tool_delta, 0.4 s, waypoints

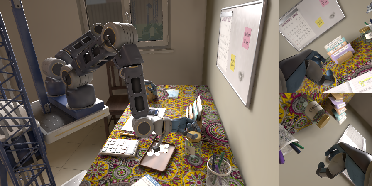R 195 403 569, 86 18 -48, 48 5 87, 16, tips 14 20 91, 14 59 92, 5 36 62, -9 34 55. L 44 433 1057, 34 87 -35, -91 39 9, 18, tips 14 -18 90, 14 -61 91, 5 -37 62, -9 -34 55. Camera 612, -3 37 93, 100 7 0

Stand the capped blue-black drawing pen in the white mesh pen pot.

done
